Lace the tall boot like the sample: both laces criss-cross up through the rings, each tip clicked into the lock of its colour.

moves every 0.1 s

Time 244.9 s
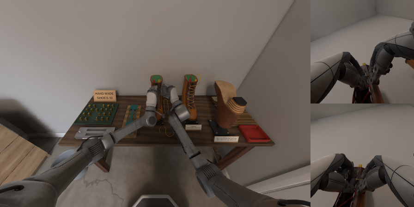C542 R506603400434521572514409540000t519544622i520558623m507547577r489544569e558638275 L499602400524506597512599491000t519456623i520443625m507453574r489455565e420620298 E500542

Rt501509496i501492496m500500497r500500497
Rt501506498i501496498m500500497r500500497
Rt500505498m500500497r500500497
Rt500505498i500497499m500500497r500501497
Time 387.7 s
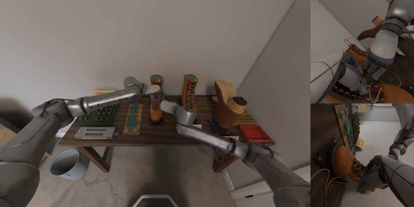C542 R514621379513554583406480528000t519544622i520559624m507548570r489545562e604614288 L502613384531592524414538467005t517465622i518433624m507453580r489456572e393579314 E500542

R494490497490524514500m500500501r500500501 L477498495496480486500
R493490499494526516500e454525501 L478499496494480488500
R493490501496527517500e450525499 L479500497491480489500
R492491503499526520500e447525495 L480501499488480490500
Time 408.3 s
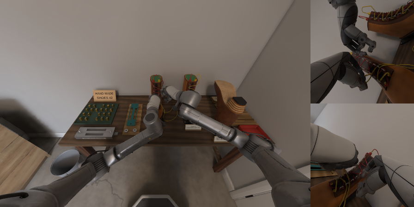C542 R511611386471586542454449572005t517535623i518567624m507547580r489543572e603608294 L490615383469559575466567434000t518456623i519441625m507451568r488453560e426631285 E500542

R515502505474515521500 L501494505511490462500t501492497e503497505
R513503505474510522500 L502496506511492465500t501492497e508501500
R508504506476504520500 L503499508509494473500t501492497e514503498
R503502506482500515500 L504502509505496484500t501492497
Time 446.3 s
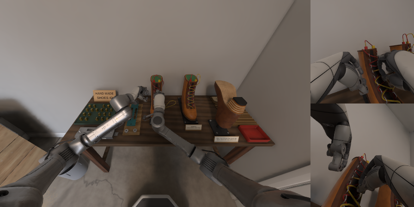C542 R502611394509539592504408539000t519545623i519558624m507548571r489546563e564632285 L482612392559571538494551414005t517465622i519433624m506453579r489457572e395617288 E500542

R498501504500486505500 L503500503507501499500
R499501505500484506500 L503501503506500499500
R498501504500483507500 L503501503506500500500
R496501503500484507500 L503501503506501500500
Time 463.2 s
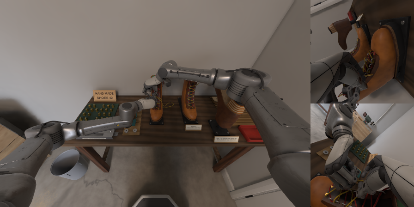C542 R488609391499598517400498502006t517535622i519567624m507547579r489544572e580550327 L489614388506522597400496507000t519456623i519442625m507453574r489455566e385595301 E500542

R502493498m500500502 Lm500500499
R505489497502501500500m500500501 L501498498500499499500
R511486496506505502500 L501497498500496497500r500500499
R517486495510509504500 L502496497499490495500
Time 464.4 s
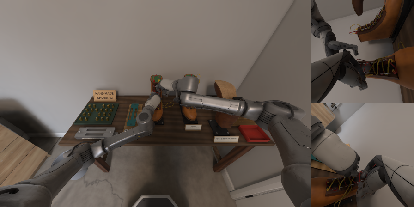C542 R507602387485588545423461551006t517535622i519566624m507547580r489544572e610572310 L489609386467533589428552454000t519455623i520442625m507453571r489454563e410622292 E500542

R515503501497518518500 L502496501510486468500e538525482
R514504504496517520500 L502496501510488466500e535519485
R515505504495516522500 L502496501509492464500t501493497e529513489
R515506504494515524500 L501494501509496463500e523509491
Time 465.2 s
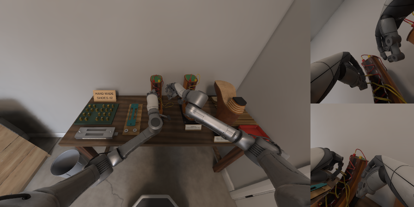C542 R516606390447574541480442579006t517535622i519566624m507547580r489544572e608608290 L492606389491536593513593465000t519455623i519443625m507453571r489454563e431633283 E500542

R498505505498501509500 L503500508503500491500
R496501503 L502500506
hold
R499499499
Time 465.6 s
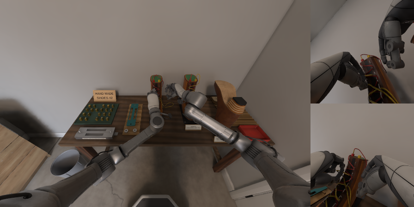C542 R515607392444572541483442580006t517535622i519566624m507547580r489544572e605611289 L493607391492535593518593467000t519455623i519443625m507453571r489454563e433632284 E500542

hold
L499499499
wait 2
R498499499 L498499499
R497499499
L498499500
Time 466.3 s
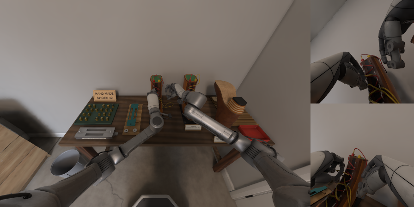C542 R515607392444572541483442580006t517535622i519566624m507547580r489544572e605611289 L493607392492535593517593467000t519455623i520443625m507453571r489454563e433632284 E500542

hold
L499499499
hold
R499499500502500500500 L500499500502497499500
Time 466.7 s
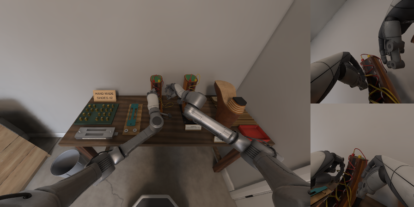C542 R515607392444572541483442579006t517535622i519566624m507547580r489544572e605611289 L493607392492535593518593467000t519455623i520443625m507453571r489454563e433632285 E500542

R498499501504499500500 L501499503506494499500
R497500502505498499500 L502498504507493500500
R497500503506498499500 L501498503506493500500
R497499502506498499500 L501498503503495500500
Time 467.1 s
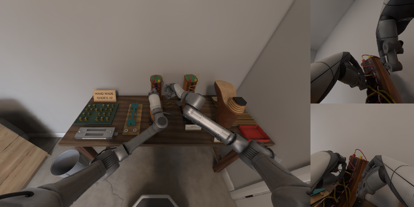C542 R514607393444569545481436574006t517535622i519566624m507547580r489544572e603613289 L493606394483526595521595477000t519455623i520443625m507453571r489454563e438631287 E500542

R497499502506499499500 L502499503499497501500
R497499502506499499500 L503499504497502500500
R497500502506498499500 L503500504497507498500
R497500503505498500500 L501501504499512496500
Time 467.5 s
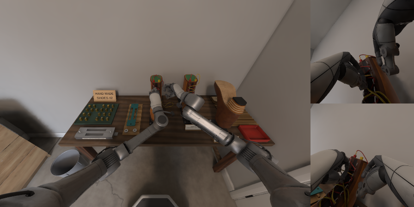C542 R513607395444566549478431569006t517535622i519566624m507547580r489544572e601615288 L495606396486529595520594474000t519455623i520443625m507453571r489454563e439630288 E500542

R497500503505498500500 L501501504499515495500
R497500502506499499500 L502501504499516495500
R497500502506499499500 L504501503499515495500
R497500502505498499500 L505501502500512496500
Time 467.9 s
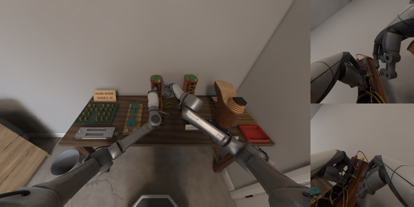C542 R512607396443563553476426562006t517535622i519566624m507547580r489544572e599617288 L497608398509531595521592468000t519455623i520443625m507453571r489454563e430629289 E500542

R498500503505498499500 L505500501500509497500
R499499502504499499500 L503499500500506498500
L501499500
hold
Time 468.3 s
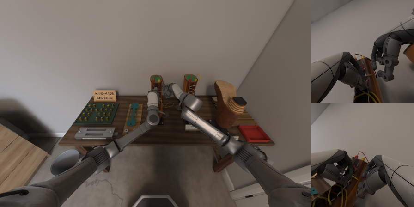C542 R512607398443561555474423558006t517535622i519566624m507547580r489544572e598617288 L499608398518531593520592466000t519455623i520443625m507453571r489454563e427628290 E500542

L500499499
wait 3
L501498499
hold
hold
R498500499503498506500
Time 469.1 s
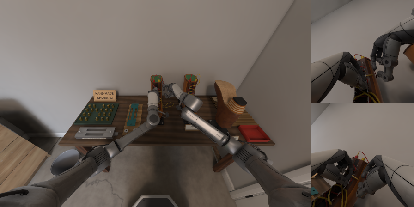C542 R512607398443561555474423558006t517535622i519566624m507547580r489544572e598617288 L500608398518531593520592466000t519455623i520443625m507453571r489454563e427628290 E500542

R497502500507497512500
R495504502510495518500
R494505502511494522500
R493504502510496519500
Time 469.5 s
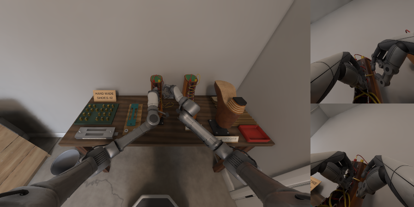C542 R509608399427538557491412547006t517535622i519566624m507547580r489544572e588626283 L500608398518531593520592466000t519455623i520443625m507453571r489454563e427628290 E500542

R492503501507498513500
R491501501504498507500
R493500500t500502500i500498500
Rt501505500i500495500
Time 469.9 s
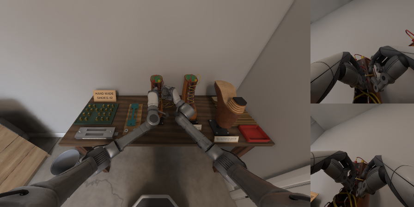C542 R507608399421524557501408540006t517535622i519566624m507547580r489544572e580629283 L500608398518531593520592466000t519455623i520443625m507453571r489454563e427628290 E500542

hold
Rt501505500i501495500
Rt501505500i501495500
Rt501505500i501495500
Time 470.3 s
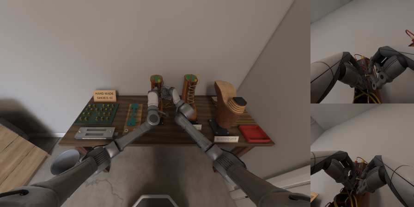C542 R506608399421525557501409540000t518541622i519561624m507547580r489544572e580629283 L500608398518531593520592466000t519455623i520443625m507453571r489454563e427628290 E500542

Rt501505500i500495500
Rt500502499i500498498r500500499
Rt500504498i501495497m500500498r500500497
Rt501507496i502492494m500500496
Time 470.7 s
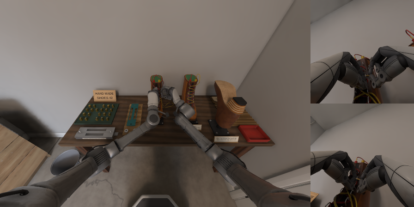C542 R506608399421525557500409540000t518543622i519559624m507547580r489544571e580629283 L500608398518531593520592466000t519455623i520443625m507453571r489454563e427628290 E500542

Rt500507497i501492496r500500497
Rt500508497i501492496m500500497r500500497
Rt500508497m500500497r500500497
Rt500504498i501496498m500500497r500500497
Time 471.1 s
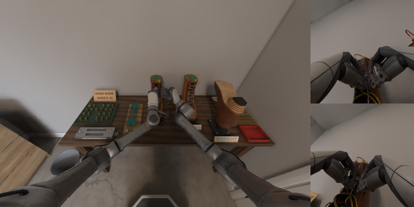C542 R506608399421525557501409540000t519544622i519558623m507547576r489544567e580629283 L500608398518531593520592466000t519455623i520443625m507453571r489454563e427628290 E500542

Rt500504498m500500497r500501497
Rt500504498m500500497r500501497
Rt500504498m500500497r500501497
hold
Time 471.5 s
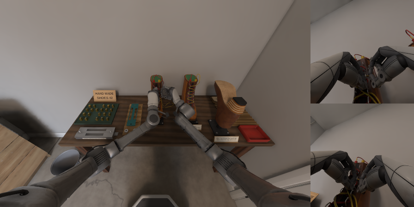C542 R506608399421525557501409540000t519544622i520558623m507547571r489545563e580629283 L500608398518531593520592466000t519455623i520443625m507453571r489454563e427628290 E500542

R501499499t500504498m500501498r500501498
hold
hold
hold
hold
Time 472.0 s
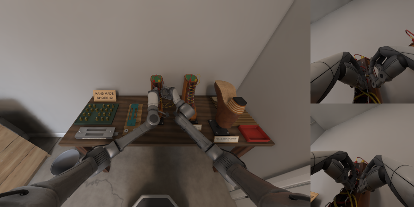C542 R506608399421525557500409540000t519544622i520558623m507548569r489546561e580629283 L500608398519531593520592466000t519455623i520443625m507453571r489454563e427628290 E500542

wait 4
Lt501494498i501506497m500500501
Lt500499499i500501498m500500502r500501503
Lt499507499i499494499m499500508r500501506
Lt499510500i499491499r500501506
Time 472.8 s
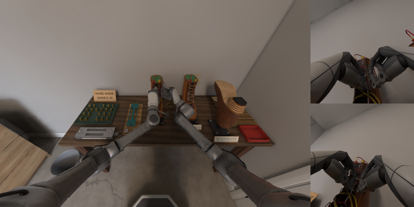C542 R506608399421525557500409540000t519544622i520558623m507548569r489546561e580629283 L500608398519531593520592466000t518456623i519441624m507453573r489455566e427628290 E500542

Rt500506498m500500499 Lt499510500i499491500r500501505
Rt500505498i500497499 Lt499509500i499493500m500500502r500501503
Rt500505498 Lt499508500i499494500m500500502r500501502
Rt500505498 Lt499507501i499495501
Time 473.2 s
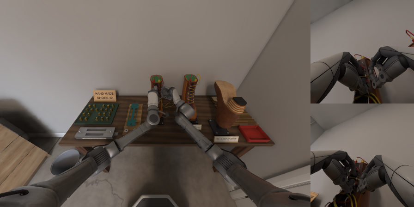C542 R506608399421525557500409540000t519544622i519558623m507548568r489546561e580629283 L500607398519531593520592466005t517464621i519433623m507453579r489457571e427628290 E500542

Rt500505498 L500500499t499505501
R501498499 L500499497t500499500i500502500m500500499r500500499
R503498499499501499500 L500498494t500494499i501506498m500500496r500500497
R507498498498503498500 L500497490
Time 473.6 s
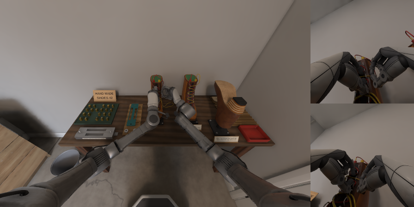C542 R507608399422525557500409541000t519544622i519558623m507548568r489546561e580629283 L500607397519531593520592466005t517465621i519434623m507453579r489457570e427628289 E500542

R511498496497506497500 L500496487500501501500t500496500m500500497r500500497
R515497494494509494500 L503495486498504503500t499503501i499497502m500500502r500500503
R518496492492512492500 L506495489495508507500e488498501
R521495489491513492500 L511494493492512511500e483492507
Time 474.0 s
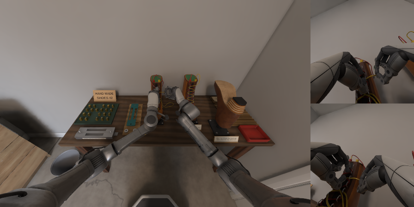C542 R515608397434538564499414550000t519544622i519558623m507548568r489546561e581633277 L502606392524537590510591460004t517464622i518434624m507453578r489457571e424629287 E500542

R521494488491513492500 L513494496491514512500m500500502
R521493489492513492500 L515495498493513511500m500500502
R518495490493511493500 L513497500495509508500
R512496493495508496500 L509498501
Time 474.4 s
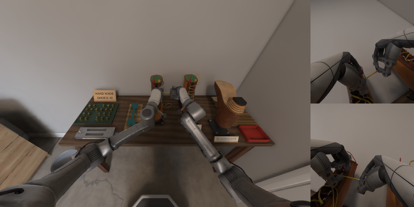C542 R523606394449551569499419559000t519544622i519558624m507548568r489546561e582636271 L508605392531549582492587451005t517465622i518433624m507453580r489457572e419625292 E500542

R507497495497505498500t500505498 L506499501499501501500
Rt500505498
R500499499500500499500t500505498
Rt500505498
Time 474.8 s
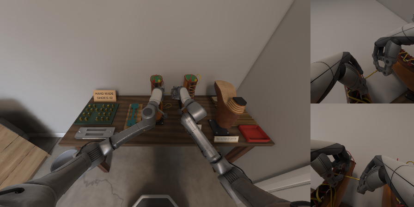C542 R525606393453554570500421562000t519544622i519558624m507548568r489546561e581636270 L509605392531550581490586451005t517465622i518433624m507453580r489457572e420624293 E500542

Rt500505498
Rt500505498
Rt500505498
R499499499t500505498
Rt500505498
Rt500505498
R499498499t500505498
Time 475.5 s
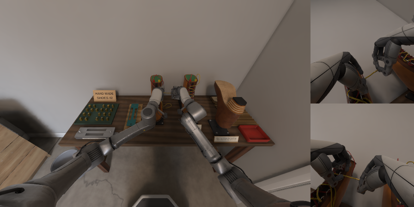C542 R525606393453554570500421561000t519544622i519558624m507548568r489546561e581636270 L509605392531550581490586451005t517465622i518433624m507453580r489457572e419624293 E500542

Rt500505498
Rt500505498
Rt499505498 L501500501501500500500
Rt499505498 L502501503502499500500
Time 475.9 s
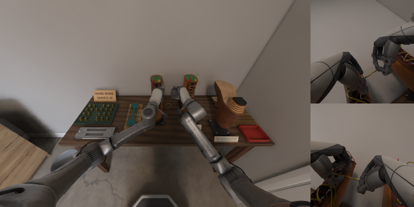C542 R525606393453554570500421561000t519544622i519558624m507548568r489546561e581636271 L510606393531549581490587451005t517465622i518433624m507453580r489457572e420624293 E500542

Rt499505498 L502503507503498500500
Rt499505497i501496498 L503505509503497500500
Rt499505497 L503504508503497499500
Rt499505497 L502503505
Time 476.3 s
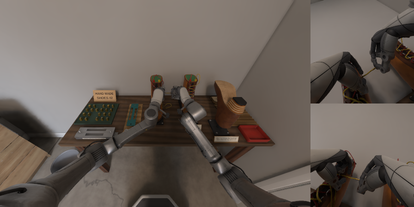C542 R525606393453554570500421561000t519544622i520558623m507548568r489546561e581636271 L511607396528545585493589455005t517465622i518433624m507453580r489457572e424625294 E500542

Rt499506498 L501501502501499500500
R499499499t499506498i500496499
Rt499506498
Rt499505498 Li500502500
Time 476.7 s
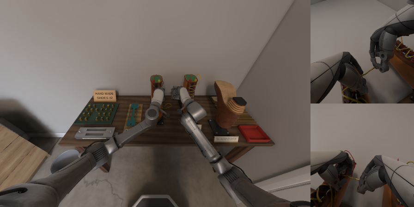C542 R525606393453554570500421561000t519544622i519558624m507548568r489546561e581636271 L511608397527545585493589455005t517465622i518433624m507453580r489457572e425625294 E500542

Rt499506497 Lt501496500i501505500
Rt499506497i501496498
Rt499506497 Li501505500
Rt499506497 Lt500496501i500505500
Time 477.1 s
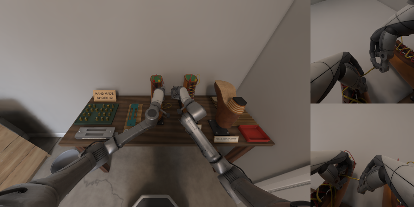C542 R525606393453554570500421561000t519544622i520558624m507548568r489546561e581636271 L511608397527545585493589455000t518461622i519438624m507453580r489457572e425625294 E500542

Rt499506497 Lt500496501i500505500
Rt499506497 Lt500496501i500505500
Rt499506497 Lt501494500i501505499
Rt499506497 Lt501494499i501506498
Rt499506497 Lt501493499i501506498
Rt499506497 Lt501495497i501505497r500500499
Rt499506497 Lt501492496i501509495m500500497r500500497
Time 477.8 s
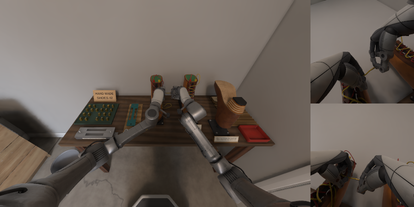C542 R525606393453554570500421561000t519544622i520558624m507548568r489546561e581636271 L511608397527545585493589455000t518457624i519441625m507453580r489457571e425625294 E500542

Rt499506497 Lt501491496
Rt499506497 Li502509496m500500496r500500497
Rt499506497 Lt501491497m500500497r500500497
Rt499506497 L497499500t501491497m500500497r500500497
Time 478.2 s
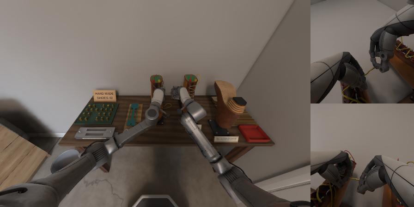C542 R525606393453554570500421561000t519544622i520558624m507548568r489546561e581636271 L511608397527545585493589455000t518457623i520442625m507453576r489456568e425625294 E500542

Rt499506497 L494499501t501491497m500500497r500500497
Rt499506497 L494499501t501491497m500500497r500500497
Rt499506497i501495498 Lt501491497m500500497r500499497
Rt499507496i501494497 Lm500500497r500499497
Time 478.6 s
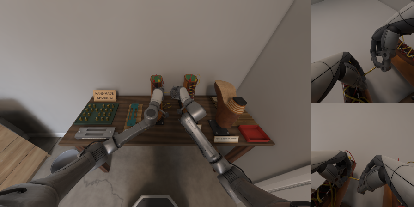C542 R524606393453554570500421561000t519544622i520558624m507548568r489546561e581636271 L510608397527545585493589455000t518457623i520441625m507453572r489456563e424625294 E500542

Rt499509496i501493496r500501499 Lm500500497
Rt500507497i501494497 Lt501491496m500500497r500499498
Rt500503499i501498499r499500500 Lt501491496m500499498
Rt500499500i500501500r500499501 Lt501491496m500499498r500499499
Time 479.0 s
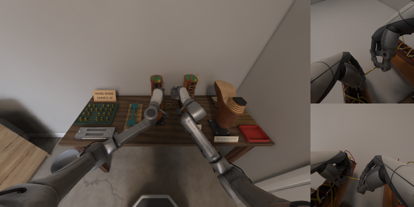C542 R524606393453554570500421561000t519544622i520558624m507548568r489546561e581636271 L510608397527545585493589455000t518457623i520441625m507452569r489455561e424625294 E500542

Lt501491496r499498499
Rt500498500 Lt501491496m500499499
Rt499496500i499504500m500499505r500499504 Lt501491496
Rt499493500i499507500m500500506r500499506 Lt501491497
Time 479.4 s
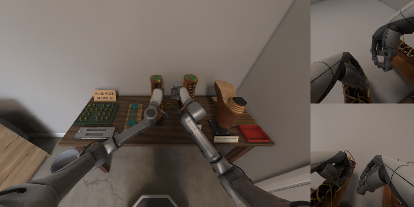C542 R525606393453554570500421561000t518541622i519561624m507547571r489545563e581636271 L509608398527545585493589455000t518457623i520441625m507451567r488453560e424625294 E500542

Rt499493500m500500506r500499506
Rm500500505r500499506
Rm500501504 Lt501491496
R500499499m500500502r500499503 Lt501491496
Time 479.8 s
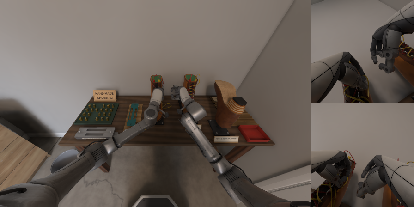C542 R525606393453554570500421561005t517536622i519566624m507548577r489544570e581636271 L509608398527545585493589455000t518457624i520441625m507451567r488453560e424625294 E500542

R503498498m500500502e506498501 L500499498t501491496
R506497496m500499503e511497500 L501498496t501491496
R510495492499500497500m500500502e519494500 L503495494501500501500t501491496
R513493489499500492500m500500502 L505491493502500501500t501491496
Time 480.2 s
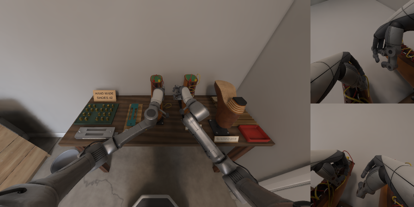C542 R528605391455556569497422562005t517535622i519566624m507547580r489543571e586635270 L510607396527545585492589456000t518457623i520441625m507451567r488453560e424625293 E500542

R514493484500499484500 L508483492504500503500t501491496
R513494481502497477500 L510476492506500506500t501491496e503492510
R511495479505496473500 L512470493507500507500t501491496e503488513
R509495478506495471500 L512466494507501508500t501491496e503487515
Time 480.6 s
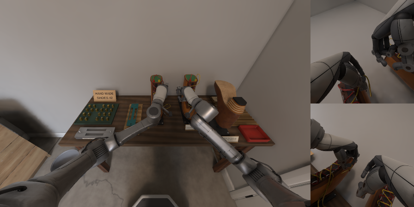C542 R534603383473565571468424557005t517535622i519566624m507547580r489543571e604625270 L515596394523540589484592463000t518457623i520441625m507451567r488453560e425622297 E500542

R503495480507495470500 L509461495507501508500t501491496e502485516
R497495483507494471500 L505456497507501507500t501491496e500482518
R491496485508493471500 L503451499507501507500t501491496e499478521
R487496486508492471500 L501448500507501507500t501491497e497474523
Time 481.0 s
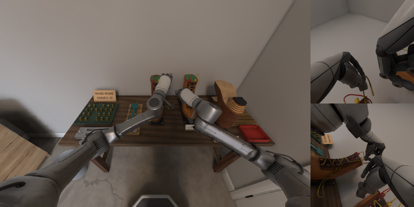C542 R534602376496563578434440545005t517535622i519566624m507547580r489543571e618612274 L517577393521533592473592473000t518457623i520442625m507451567r488453560e425615304 E500542

R486497488508491472500 L500447501507500507500e497471523
R487497489508491474500 L501446500507500507500e498469523
R488497490507491477500 L501443500506501506500e499466523
R488497493506491480500 L502441501504501504500e501464523
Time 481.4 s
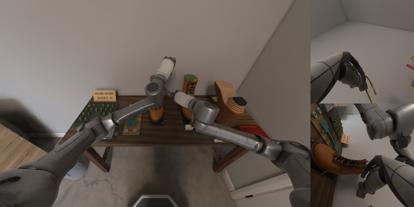C542 R529601373507553585411465529005t517535622i519566624m507547580r489543571e623599281 L518554394519527595464592481000t518457624i520442625m507451567r488453560e424602314 E500542

R487497496505491483500 L502439501503500503500e503460523
R487498498504492486500 L502438501502500502500e504457522
R487499498504491488500 L502436501502500502500t501490496e506454521
R486499498505490488500 L502437501502500502500t501491496e505454518
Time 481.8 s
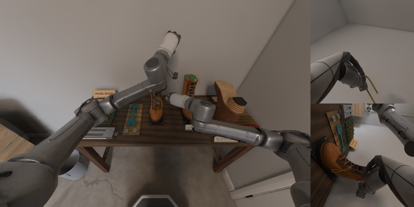C542 R524600372507546589403481517005t517535622i519566624m507547580r489543571e624590288 L519531396518525595462591484000t518457624i520442625m507451567r488453560e426583323 E500542

R486499498507490488500 L502438501502500502500t501490496e504454515
R486499498507489489500 L501437501502501502500t501490496e506452513
R487499498507489491500 L501441501t501490496e507455510
R490499498506489493500 L501446500501500501500t501490496e507459507
